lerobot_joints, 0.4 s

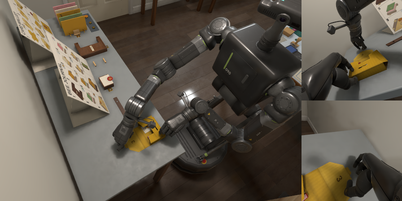R joints 59 5 -45 61 35 -69 6, 629 -18 816, -6 -4 -100, 87 49 -7, 25, tips 16 19 106, 16 74 107, 6 44 74, -10 40 66, -21 39 59. L joints 13 5 -50 117 -41 -80 57, 443 18 833, 47 -1 -88, -87 -17 -47, 8, tips 15 -30 125, 15 -63 125, 6 -44 75, -10 -40 66, -22 -39 60. Torso joints 268. Base. Camera 755 302 1738, -32 -44 -84, -88 47 9
{"right_j1.pos": 58.9, "right_j2.pos": 5.2, "right_j3.pos": -44.9, "right_j4.pos": 60.8, "right_j5.pos": 35.4, "right_j6.pos": -68.9, "right_j7.pos": 6.4, "right_grip.pos": 26, "right_thumb_x.pos": 16.3, "right_thumb_y.pos": 19.0, "right_thumb_z.pos": 106.0, "right_index_x.pos": 16.4, "right_index_y.pos": 74.4, "right_index_z.pos": 107.4, "right_middle_x.pos": 6.5, "right_middle_y.pos": 43.6, "right_middle_z.pos": 74.1, "right_ring_x.pos": -10.0, "right_ring_y.pos": 40.4, "right_ring_z.pos": 65.9, "right_little_x.pos": -21.2, "right_little_y.pos": 38.9, "right_little_z.pos": 59.3, "left_j1.pos": 13.4, "left_j2.pos": 5.1, "left_j3.pos": -49.5, "left_j4.pos": 117.0, "left_j5.pos": -41.4, "left_j6.pos": -80.0, "left_j7.pos": 56.7, "left_grip.pos": 9, "left_thumb_x.pos": 15.0, "left_thumb_y.pos": -29.9, "left_thumb_z.pos": 124.5, "left_index_x.pos": 15.2, "left_index_y.pos": -63.1, "left_index_z.pos": 125.4, "left_middle_x.pos": 6.4, "left_middle_y.pos": -43.6, "left_middle_z.pos": 74.5, "left_ring_x.pos": -9.6, "left_ring_y.pos": -39.9, "left_ring_z.pos": 66.5, "left_little_x.pos": -21.6, "left_little_y.pos": -38.8, "left_little_z.pos": 59.9, "t1.pos": 268.0, "forward.pos": 0.0, "left.pos": 0.0, "turn_left.pos": 0.0}

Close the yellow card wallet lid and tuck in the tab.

{"right_j1.pos": 57.3, "right_j2.pos": 5.0, "right_j3.pos": -45.2, "right_j4.pos": 59.9, "right_j5.pos": 34.3, "right_j6.pos": -66.8, "right_j7.pos": 6.7, "right_grip.pos": 26, "right_thumb_x.pos": 16.4, "right_thumb_y.pos": 18.8, "right_thumb_z.pos": 106.0, "right_index_x.pos": 15.9, "right_index_y.pos": 74.1, "right_index_z.pos": 107.5, "right_middle_x.pos": 6.5, "right_middle_y.pos": 43.8, "right_middle_z.pos": 73.8, "right_ring_x.pos": -10.0, "right_ring_y.pos": 40.4, "right_ring_z.pos": 66.0, "right_little_x.pos": -21.1, "right_little_y.pos": 39.2, "right_little_z.pos": 59.6, "left_j1.pos": 13.4, "left_j2.pos": 5.1, "left_j3.pos": -49.5, "left_j4.pos": 116.8, "left_j5.pos": -41.2, "left_j6.pos": -80.0, "left_j7.pos": 56.8, "left_grip.pos": 5, "left_thumb_x.pos": 14.8, "left_thumb_y.pos": -30.3, "left_thumb_z.pos": 124.3, "left_index_x.pos": 15.9, "left_index_y.pos": -58.3, "left_index_z.pos": 124.7, "left_middle_x.pos": 5.8, "left_middle_y.pos": -43.6, "left_middle_z.pos": 74.4, "left_ring_x.pos": -10.1, "left_ring_y.pos": -39.9, "left_ring_z.pos": 66.4, "left_little_x.pos": -21.3, "left_little_y.pos": -39.3, "left_little_z.pos": 59.8, "t1.pos": 267.8, "forward.pos": 0.1, "left.pos": 0.0, "turn_left.pos": 0.0}
